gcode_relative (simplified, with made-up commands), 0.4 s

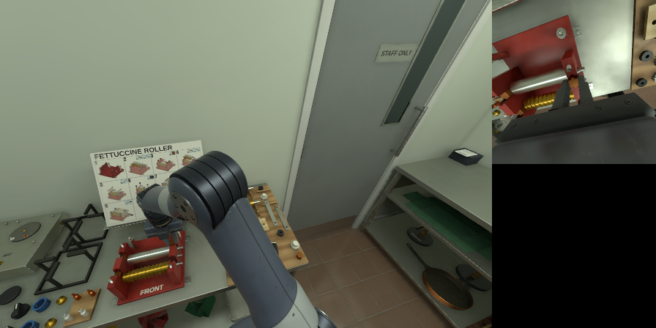R 444 307 132, -1 0 -100, 1 -100 0, 19. Base. Camera 26 133 749, 78 -20 -59, -25 -97 0

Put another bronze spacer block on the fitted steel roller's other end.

G91 G1 X0.4 Y0.2 Z-1.3 A0.0 B0.0 C0.0 S33.9
